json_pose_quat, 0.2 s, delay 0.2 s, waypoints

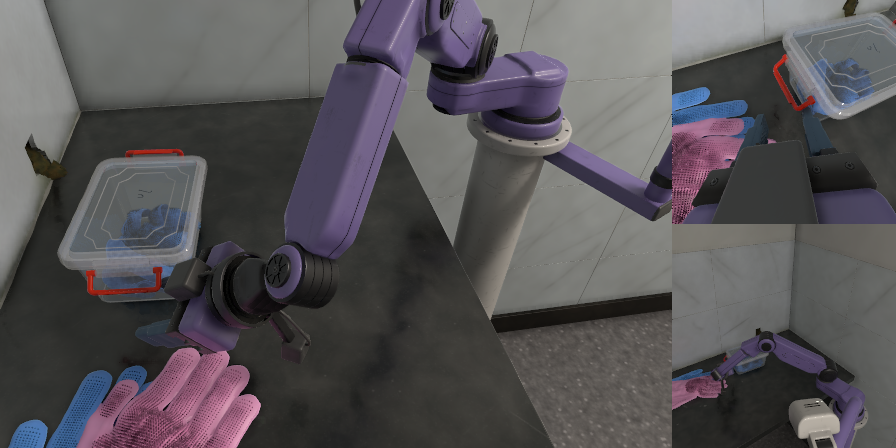R 623 48 53, 42 -67 -61, -71 -66 25, 50. Camera 680 452 495, -44 -62 -65, -83 56 2
{"arm": {"position": [0.623, 0.048, 0.053], "rotation": [0.274, 0.842, -0.306, 0.349], "gripper": 0.050}}

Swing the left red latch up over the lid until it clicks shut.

{"arm": {"position": [0.627, 0.054, 0.064], "rotation": [0.272, 0.843, -0.306, 0.348]}}
